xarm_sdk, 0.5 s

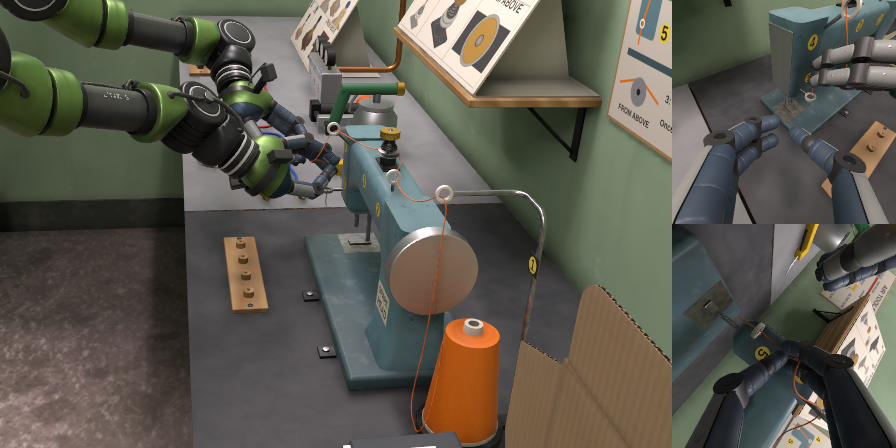R 622 126 153, 85 49 -21, -19 65 73, 0, tips 0 -5 145, 12 6 147, -12 6 146. L 589 222 138, 65 -54 -54, -67 -74 -7, 10, tips 0 14 146, 12 -13 146, -12 -13 147. Base. Camera 413 -1010 618, 18 88 -44, 98 -17 5
right.set_servo_cartesian([622.4, 126.2, 153.0, 106.2, 40.2, 130.6])
right.set_gripper_position(0)
right.move_thumb(0.0, -4.8, 145.4)
right.move_index(11.5, 5.9, 146.6)
right.move_middle(-11.5, 5.8, 146.1)
left.set_servo_cartesian([588.6, 221.8, 138.0, -173.0, -57.1, -47.8])
left.set_gripper_position(66)
left.move_thumb(0.0, 13.8, 145.6)
left.move_index(11.5, -13.4, 146.4)
left.move_middle(-11.5, -12.7, 146.7)
base.move(0.0, 0.0, 0.0)

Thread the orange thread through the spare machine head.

right.set_servo_cartesian([622.8, 125.5, 141.6, 106.3, 40.1, 130.7])
right.move_thumb(0.0, -4.1, 144.0)
right.move_index(11.5, 3.9, 145.9)
right.move_middle(-11.5, 5.5, 145.7)
left.set_servo_cartesian([588.7, 221.9, 137.9, -173.0, -57.1, -47.8])
left.move_thumb(0.0, 13.9, 145.6)
left.move_index(11.5, -13.5, 146.3)
left.move_middle(-11.5, -12.5, 146.8)
base.move(-0.1, -0.1, 0.0)
